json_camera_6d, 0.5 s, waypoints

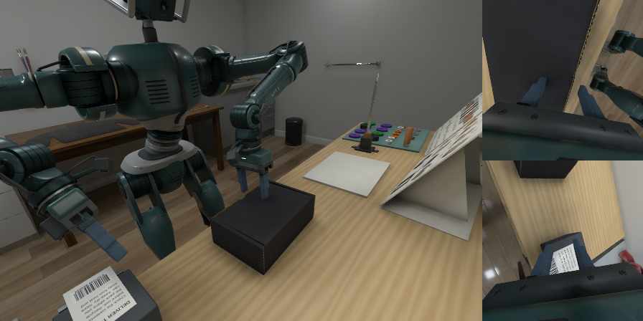R -217 160 401, 65 75 12, 51 -31 -81, 40. L 36 84 639, 12 92 37, -75 -16 65, 63. Base. Camera 1224, -5 -91 -41
{"right": {"position": [-0.217, 0.160, 0.401], "rotation": [0.564, -0.587, 0.580, 0.506, -0.309, -0.805], "gripper": 0.040}, "left": {"position": [0.036, 0.084, 0.639], "rotation": [-0.655, 0.351, -0.669, -0.746, -0.160, 0.646], "gripper": 0.063}, "base": [0.000, 0.000, 0.000]}

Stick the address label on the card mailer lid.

{"right": {"position": [-0.303, 0.177, 0.415], "rotation": [0.672, -0.348, 0.654, 0.379, -0.597, -0.707], "gripper": 0.040}, "left": {"position": [0.076, 0.036, 0.642], "rotation": [-0.655, 0.188, -0.732, -0.756, -0.184, 0.629], "gripper": 0.062}, "base": [0.000, 0.000, 0.000]}
